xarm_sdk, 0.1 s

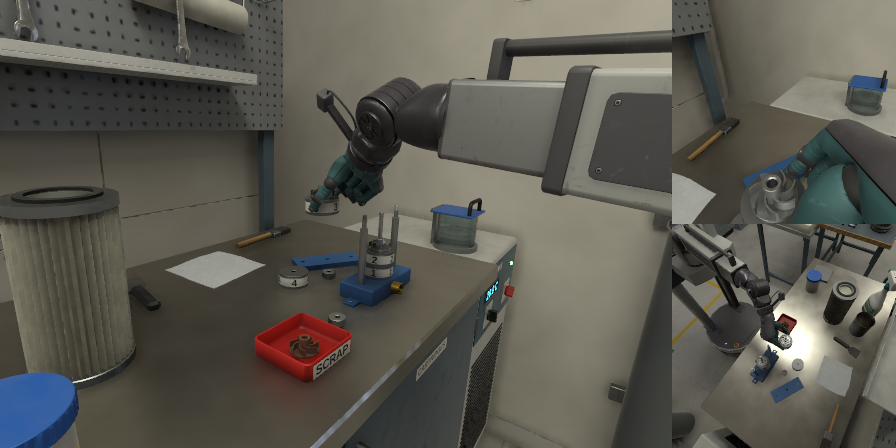R 779 -139 182, 61 19 -77, 29 -96 -1, 28, tips 14 12 123, 15 77 123, 7 33 70, -8 29 65, -17 31 56. Base. Camera 330 340 319, 64 -72 -26, -74 -67 4
arm.set_servo_cartesian([778.7, -138.9, 181.7, -179.4, -39.9, 16.6])
arm.set_gripper_position(258)
arm.move_thumb(14.3, 11.7, 122.5)
arm.move_index(14.9, 77.3, 123.1)
arm.move_middle(7.1, 32.6, 69.8)
arm.move_ring(-7.9, 28.7, 64.5)
arm.move_little(-17.0, 30.6, 56.5)
base.move(0.0, 0.0, 0.0)

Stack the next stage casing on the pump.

arm.set_servo_cartesian([758.5, -181.7, 195.2, -179.5, -39.8, 16.5])
arm.set_gripper_position(120)
arm.move_thumb(16.3, 29.4, 119.5)
arm.move_index(16.9, 61.3, 122.1)
arm.move_middle(7.0, 32.5, 70.2)
arm.move_ring(-8.3, 28.4, 63.8)
arm.move_little(-16.5, 30.8, 57.6)
base.move(-0.2, 0.1, 0.0)
